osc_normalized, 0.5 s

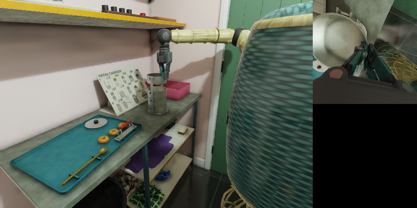R 599 -437 249, -1 -1 -100, -100 6 1, 7. Base. Camera 193 504 471, 42 -83 -37, -90 -44 -3

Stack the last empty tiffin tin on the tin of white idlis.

[-0.001, 0.007, -0.240, -0.027, 0.009, 0.004, 1.00, 0.000, 0.000, 0.000]
